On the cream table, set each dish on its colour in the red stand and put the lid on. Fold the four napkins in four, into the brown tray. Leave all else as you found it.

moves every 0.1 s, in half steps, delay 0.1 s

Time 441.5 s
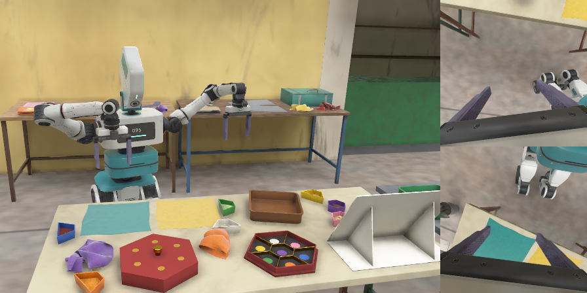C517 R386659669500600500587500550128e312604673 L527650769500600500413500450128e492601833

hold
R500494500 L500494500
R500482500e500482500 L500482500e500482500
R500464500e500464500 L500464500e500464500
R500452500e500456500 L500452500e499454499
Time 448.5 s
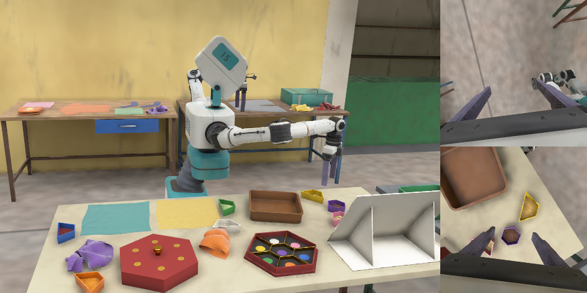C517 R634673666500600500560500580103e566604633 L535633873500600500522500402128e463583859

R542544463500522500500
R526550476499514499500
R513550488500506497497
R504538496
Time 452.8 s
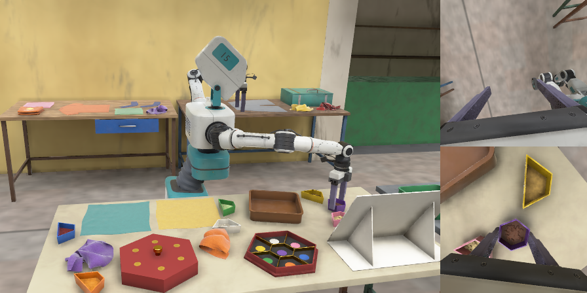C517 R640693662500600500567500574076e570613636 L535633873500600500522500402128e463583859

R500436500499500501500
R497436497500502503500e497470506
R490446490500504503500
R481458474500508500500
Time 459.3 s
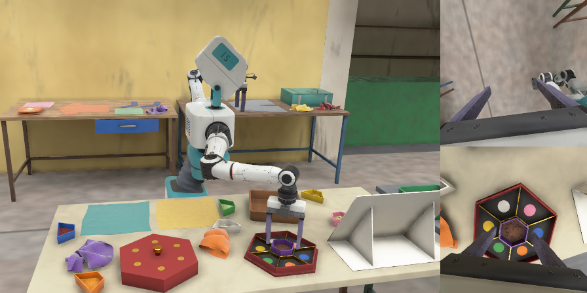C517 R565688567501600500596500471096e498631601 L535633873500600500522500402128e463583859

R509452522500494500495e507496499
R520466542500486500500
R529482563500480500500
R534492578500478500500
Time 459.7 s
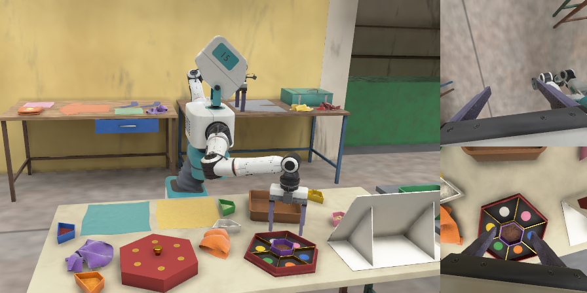C517 R569680576501600500598499480091e499630600 L535633873500600500522500402128e463583859

R538496585501476499495
R538498585503474497500e516502499
R538498585503474497495e521502499
R539496586501474499500e531494498
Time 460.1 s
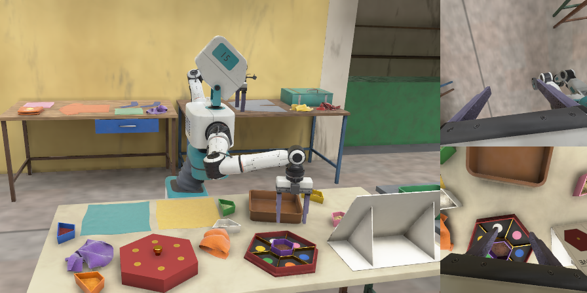C517 R577679594502600500600498499081e503630600 L535633873500600500522500402128e463583859

R539498586503474500495e535494500
R538498585501474499500
R539496586503474497495
R536498586503474497500
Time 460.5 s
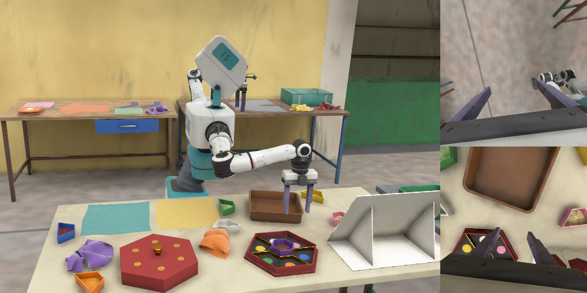C517 R586679613503600501598497519071e511628600 L535633873500600500522500402128e463583859

R539498586501474499495
R539498586501476499500
R539498586503476497495
R538496585503474497500
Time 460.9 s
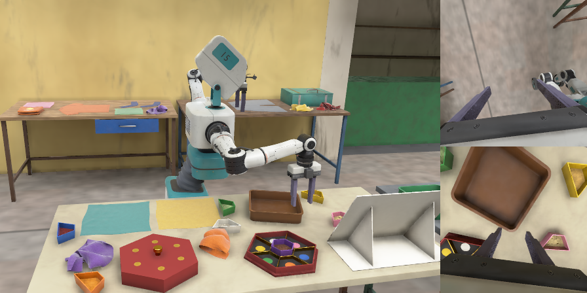C517 R594678632503600503593496538061e523624602 L535633873500600500522500402128e463583859

R538496585501474499495
R538498585501474499500
R539498586503474497495
R539496586502474496500
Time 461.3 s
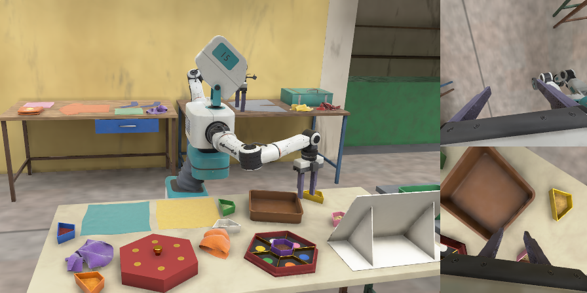C517 R602678651504600504583494555051e538621607 L535633873500600500522500402128e463583859

R538498585500474497495
R538498585501474499500
R538498585501476499495e563484545
R537498583503476497500e556480546
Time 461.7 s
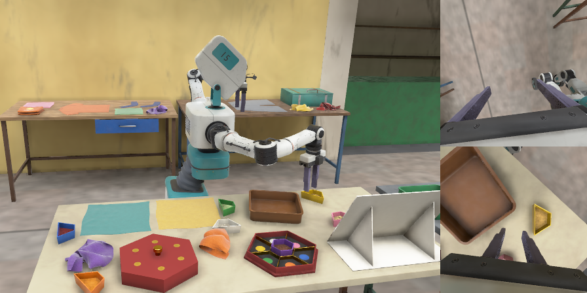C517 R611677670504600505571494571041e553618616 L535633873500600500522500402128e463583859

R534502578502476496495
R526514560500482497500
R520526542501488499495
R511538520
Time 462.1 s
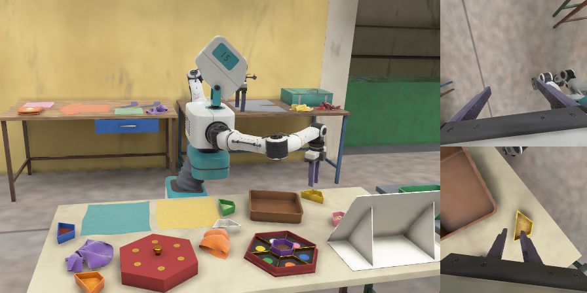C517 R617680684504600506560492580031e562617625 L535633873500600500522500402128e463583859

R504542507501498499497
R500536500
R499522499
R499510499
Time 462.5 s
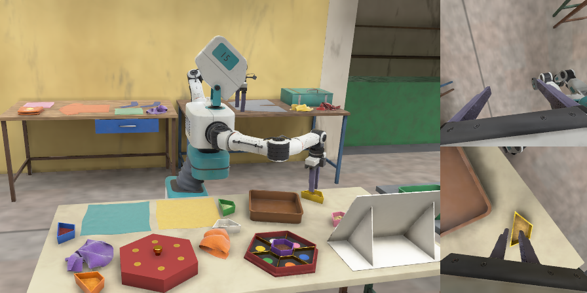C517 R617688685505600507559492580028e563620625 L535633873500600500522500402128e463583859

hold
R500500500
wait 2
R500504500
R500510500
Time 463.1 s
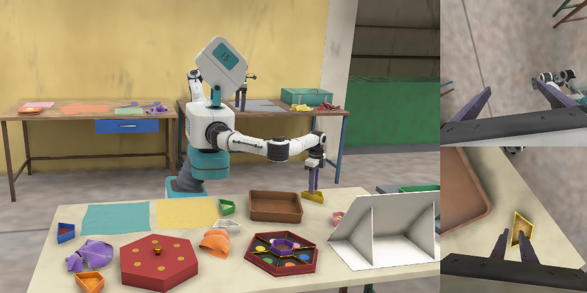C517 R617688685505600507559491580028e563620625 L535633873500600500522500402128e463583859

R500516500
R499522501
R500526503
R501524501
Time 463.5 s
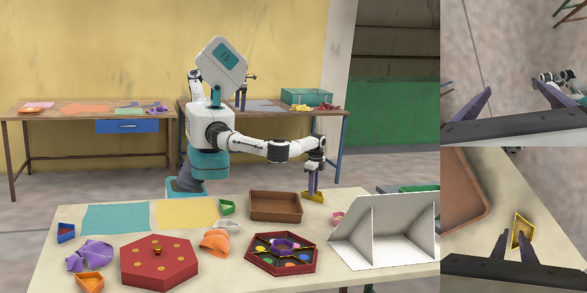C517 R617693685505600507559492580028e563622625 L535633873500600500522500402128e463583859

R500518500
R500512500
hold
hold
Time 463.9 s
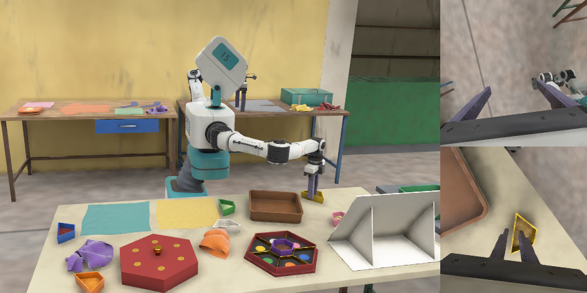C517 R617696685505600507559491580028e563623625 L535633873500600500522500402128e463583859

hold
R500500500499498499492
hold
R500500500500500500500
hold
